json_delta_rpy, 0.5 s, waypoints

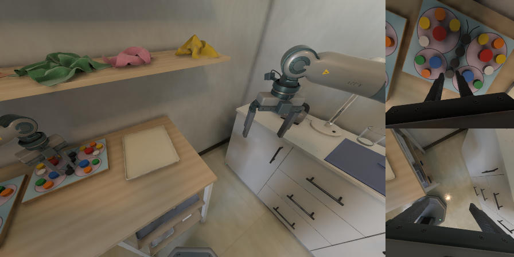R 515 -270 240, 0 0 -100, 0 -100 0, 128. L 466 596 53, 0 0 -100, 90 -45 0, 36. Base. Camera 139 2 585, 76 1 -65, 1 -100 0

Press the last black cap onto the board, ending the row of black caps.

{"right": {"position": {"x": 0.3, "y": 0.2, "z": -0.1}, "rotation": {"roll": 0.0, "pitch": 0.1, "yaw": 0.0}}, "left": {"position": {"x": -0.3, "y": -1.5, "z": -0.1}, "rotation": {"roll": -0.1, "pitch": 0.2, "yaw": 0.0}, "grip": 0.06}}
